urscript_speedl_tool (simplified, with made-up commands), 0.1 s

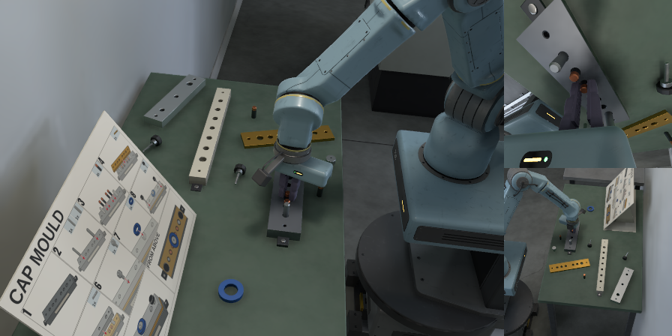R 101 686 715, -4 100 -8, -90 0 44, 10. Camera 724, 3 66 75, 100 -5 0

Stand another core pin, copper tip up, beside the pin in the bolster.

speedl(in_tool([0.003, -0.001, -0.030, 0.00, 0.00, 0.00]), a=5)
rq_move(255)
